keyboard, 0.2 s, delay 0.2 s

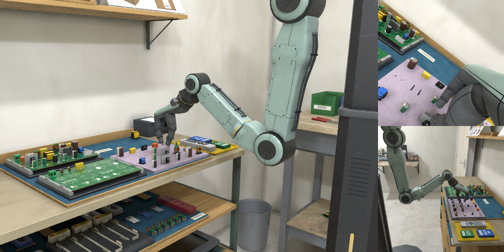R -86 335 1309, -6 100 5, -73 -7 68, 5, tips 20 38 149, 21 73 151, 8 53 90, -13 49 80. Base. Camera 418, 0 21 98, 100 -1 0

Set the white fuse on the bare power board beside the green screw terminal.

> d34 w27
